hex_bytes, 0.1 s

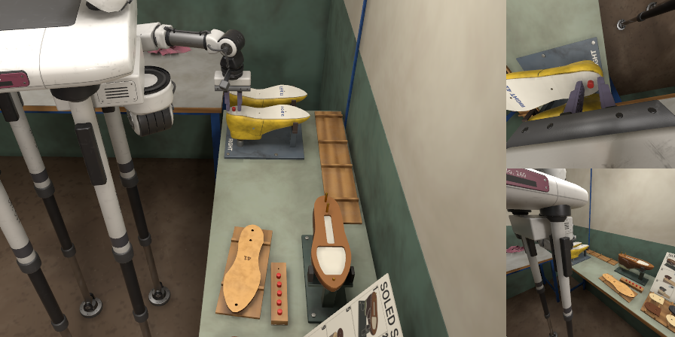R -61 873 1271, 0 100 1, -100 0 2, 26. Base. Camera 1041, 0 67 74, 100 0 0

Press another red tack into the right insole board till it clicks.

8018017F3800800800C40800800800
